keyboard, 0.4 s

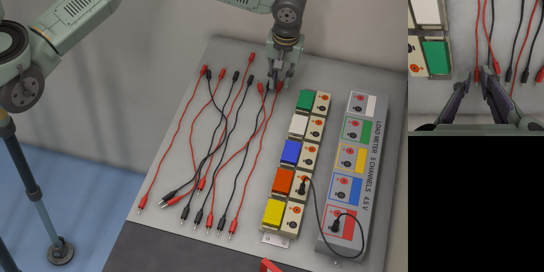R 188 1042 1053, 1 100 5, -96 0 30, 22. Base. Camera 1084, -1 77 64, 100 1 0

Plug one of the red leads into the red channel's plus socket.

> d3 f18 s1
